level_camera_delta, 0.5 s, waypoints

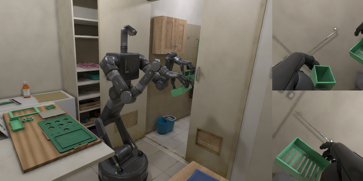R 312 276 1122, 40 89 -23, 78 -46 -42, 84, tips 16 5 125, 22 118 117, 3 89 125, -13 88 121, -28 89 109. L 415 214 1323, 32 89 -32, -61 45 65, 42, tips 15 -17 124, 24 -73 125, 6 -75 125, -10 -43 56, -22 -41 51. Base. Camera 1426, 1 26 97, 100 -3 0

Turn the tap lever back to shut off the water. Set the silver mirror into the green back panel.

R500499500500500500485t497522499m501488499r501491500 L500500500500500500485t503462488i498517496m499518494 B495486412
